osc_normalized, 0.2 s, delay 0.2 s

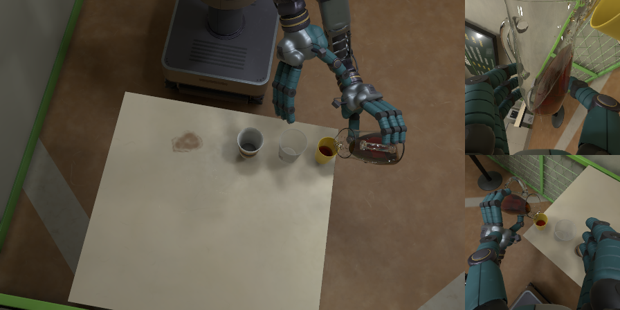R 717 394 275, 51 44 -74, 65 -76 0, 202, tips 0 -119 232, 37 116 235, 0 116 235, -37 116 235. L 776 656 110, 88 48 1, 21 -37 -91, 110, tips 0 73 232, 37 -60 235, 0 -65 234, -37 -62 234. Camera 1476 202 1701, -34 -2 -94, -17 98 4

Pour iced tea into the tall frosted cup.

[0.000, 0.000, 0.000, 0.000, 0.000, 0.000, -1.00, 0.000, 0.000, 0.000, 0.000, 0.000, 0.000, 0.000, 0.000, 0.000, 0.000, 0.000, 0.000, 0.000, 0.000, 0.000, 0.000, 0.000, 0.000, 0.06, 0.000, 0.000, 0.000, 0.000, 0.000, 0.000, 0.000, 0.000, 0.000, 0.000, 0.000, 0.000]
